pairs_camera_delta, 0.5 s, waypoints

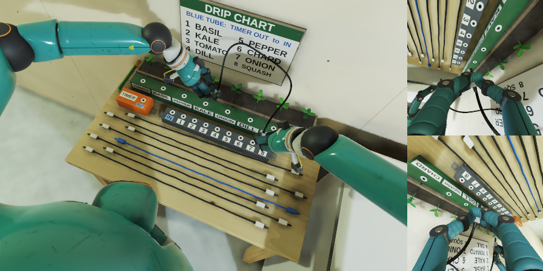R 175 4 757, -22 -5 97, -90 40 -18, 0, tips 0 -7 144, 12 -2 142, -12 15 147. L 29 -131 793, 59 40 70, 3 -88 47, 0, tips 0 8 144, 12 5 141, -12 -13 147. Base. Camera 1567, 3 -48 -88

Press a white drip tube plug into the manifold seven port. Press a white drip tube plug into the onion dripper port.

R: position x=+2 y=+9 z=+98 rotation rx=+12.6 ry=+3.8 rz=-1.6 thumb thumb_x=+0 thumb_y=+25 thumb_z=-16 index index_x=+0 index_y=-14 index_z=-8 middle middle_x=+0 middle_y=-30 middle_z=-16 | L: position x=+35 y=+17 z=+94 rotation rx=+11.8 ry=+5.2 rz=-2.8 thumb thumb_x=+0 thumb_y=-25 thumb_z=-16 index index_x=+0 index_y=+12 index_z=-7 middle middle_x=+0 middle_y=+32 middle_z=-18 | base forward=+0 left=+0 turn_left=+0.0
